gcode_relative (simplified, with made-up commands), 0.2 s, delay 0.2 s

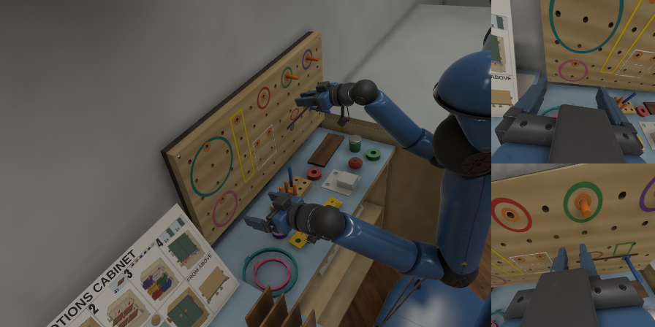R 605 -112 357, 95 -2 -31, -1 -100 3, 25. L 506 303 276, 93 -10 -35, -10 -99 0, 94. Base. Camera 37 819 1016, 53 -56 -64, -80 -57 -17

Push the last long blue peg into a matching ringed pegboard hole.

T1 G91 G1 X6.8 Y18.9 Z-39.8 A0.0 B12.4 C-0.1 S25.1
